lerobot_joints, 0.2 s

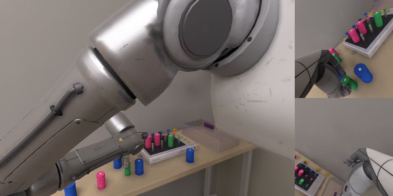R joints 91 72 -46 122 -95 99 -111, 485 -179 530, 0 0 -100, 100 0 0, 104, tips 9 -10 133, 25 112 135, 7 113 135, -11 113 131. L joints 16 52 -57 126 10 -64 57, 489 200 60, 0 0 -100, -95 30 0, 15, tips 15 -28 134, 16 -72 135, 7 -47 80, -11 -43 71. Torso joints 826. Base. Camera -109 379 466, 88 -42 -21, -43 -90 -2
{"right_j1.pos": 90.5, "right_j2.pos": 72.0, "right_j3.pos": -46.3, "right_j4.pos": 121.5, "right_j5.pos": -95.0, "right_j6.pos": 98.5, "right_j7.pos": -111.3, "right_grip.pos": 100, "right_thumb_x.pos": 8.8, "right_thumb_y.pos": -10.0, "right_thumb_z.pos": 133.1, "right_index_x.pos": 24.9, "right_index_y.pos": 112.2, "right_index_z.pos": 134.9, "right_middle_x.pos": 6.5, "right_middle_y.pos": 112.7, "right_middle_z.pos": 135.3, "right_ring_x.pos": -11.4, "right_ring_y.pos": 113.1, "right_ring_z.pos": 131.3, "left_j1.pos": 16.2, "left_j2.pos": 52.1, "left_j3.pos": -56.7, "left_j4.pos": 125.9, "left_j5.pos": 9.8, "left_j6.pos": -63.5, "left_j7.pos": 56.8, "left_grip.pos": 14, "left_thumb_x.pos": 14.9, "left_thumb_y.pos": -28.3, "left_thumb_z.pos": 134.2, "left_index_x.pos": 16.5, "left_index_y.pos": -72.4, "left_index_z.pos": 135.5, "left_middle_x.pos": 7.1, "left_middle_y.pos": -46.6, "left_middle_z.pos": 79.8, "left_ring_x.pos": -10.7, "left_ring_y.pos": -43.1, "left_ring_z.pos": 70.9, "t1.pos": 825.9, "forward.pos": 0.0, "left.pos": 0.0, "turn_left.pos": 0.0}

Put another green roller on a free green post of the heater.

{"right_j1.pos": 90.5, "right_j2.pos": 72.0, "right_j3.pos": -46.3, "right_j4.pos": 121.5, "right_j5.pos": -95.0, "right_j6.pos": 98.5, "right_j7.pos": -111.3, "right_grip.pos": 100, "right_thumb_x.pos": 8.8, "right_thumb_y.pos": -9.9, "right_thumb_z.pos": 133.1, "right_index_x.pos": 24.9, "right_index_y.pos": 112.2, "right_index_z.pos": 134.9, "right_middle_x.pos": 6.5, "right_middle_y.pos": 112.7, "right_middle_z.pos": 135.4, "right_ring_x.pos": -11.4, "right_ring_y.pos": 113.0, "right_ring_z.pos": 131.4, "left_j1.pos": 15.8, "left_j2.pos": 51.8, "left_j3.pos": -56.8, "left_j4.pos": 125.2, "left_j5.pos": 9.2, "left_j6.pos": -62.9, "left_j7.pos": 56.7, "left_grip.pos": 9, "left_thumb_x.pos": 15.9, "left_thumb_y.pos": -32.3, "left_thumb_z.pos": 134.2, "left_index_x.pos": 16.5, "left_index_y.pos": -67.4, "left_index_z.pos": 135.5, "left_middle_x.pos": 7.0, "left_middle_y.pos": -46.6, "left_middle_z.pos": 79.5, "left_ring_x.pos": -10.8, "left_ring_y.pos": -43.1, "left_ring_z.pos": 71.0, "t1.pos": 826.0, "forward.pos": 0.0, "left.pos": 0.1, "turn_left.pos": 0.0}
